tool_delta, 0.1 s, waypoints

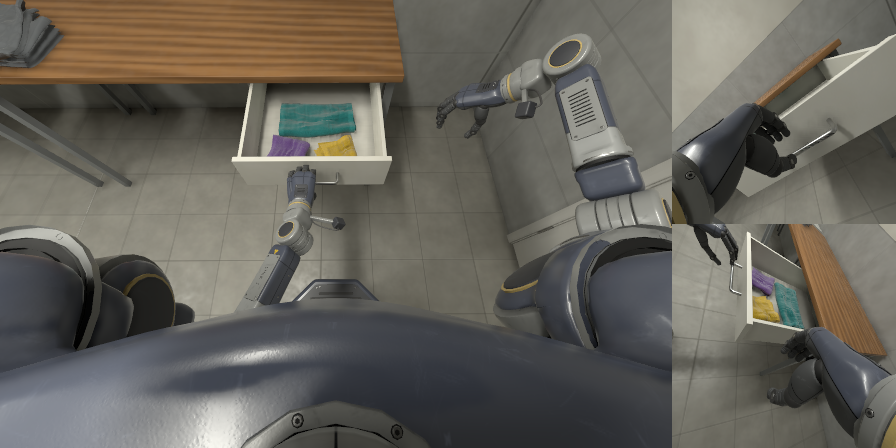R 319 502 470, 0 100 0, -87 0 50, 61, tips 15 9 124, 21 85 125, 4 85 125, -13 85 122, -28 87 109. L -76 630 373, 1 84 54, -2 54 -84, 30, tips 15 -24 125, 21 -69 126, 4 -70 125, -12 -70 122, -28 -72 109. Base. Head 0 69. Camera 1379, 0 93 36, 100 0 0

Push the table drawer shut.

R500500500500500500499t499499500i500500500m501500500r500500500l500500500 L505500511502499498501t500501499i500501499m500500500r500500500l500500500 B501500500 E502495
